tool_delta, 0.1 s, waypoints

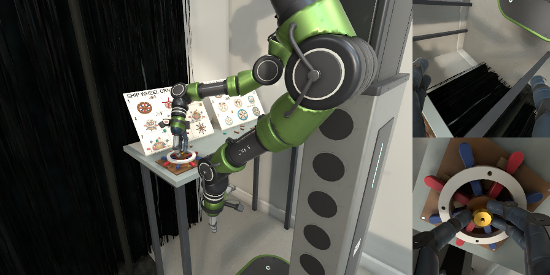R -121 379 855, 0 100 -1, 21 1 98, 21, tips 0 -20 145, 12 15 145, -12 20 146. L 35 487 631, 22 72 66, -41 68 -61, 126, tips 0 75 145, 12 -74 147, -12 -74 147. Base. Camera 1225, -1 35 94, 100 4 0

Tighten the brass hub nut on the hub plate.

R497501501500500481510t500495501i500508501m500504502 L501500500500499500500 B500500500
